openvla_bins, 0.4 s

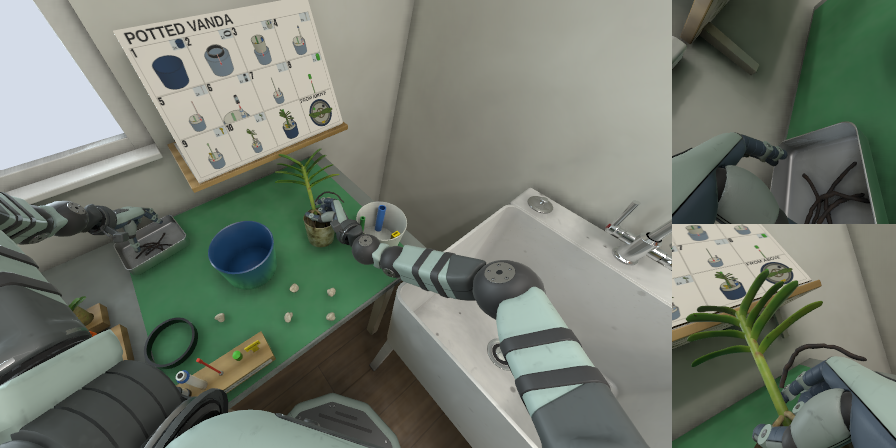R -66 -40 729, -92 -7 39, 28 -81 52, 13, tips 14 21 105, 13 57 105, 5 37 63, -9 33 56. L -506 26 723, 1 63 78, -12 78 -62, 81, tips 13 11 103, 20 -85 105, 5 -90 105, -8 -34 55. Base. Head 15 51. Camera 1445, 0 -62 -78

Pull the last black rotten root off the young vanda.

128 128 128 128 128 128 31 127 129 128 128 128 128 128 128 128 128 129 127 128 128 128 128 128 128 255 128 128 128 128 128 128 128 128 128 128 128 128 128 128 128 128 128
